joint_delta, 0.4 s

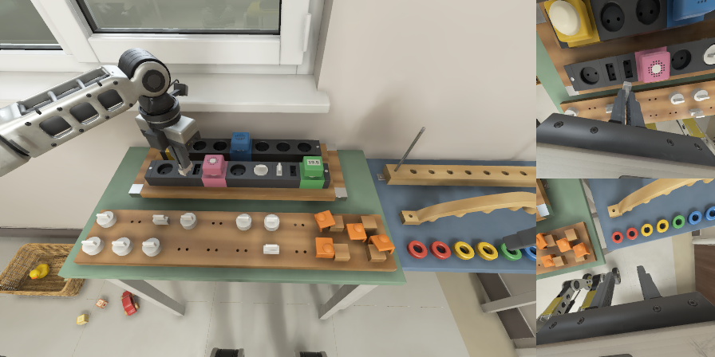R joints 82 110 -88 138 -97 76 -151, 267 -392 206, 17 0 -98, 0 -100 0, 40. L joints 64 42 -66 93 71 -96 24, 475 210 145, 0 0 -100, -39 -92 0, 5. Torso joints 453. Base. Head 2 52. Camera 115 2 540, 62 2 -78, 3 -100 0

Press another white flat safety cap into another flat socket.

R500500500500500500500500 L493482523410475509648495 B500500500
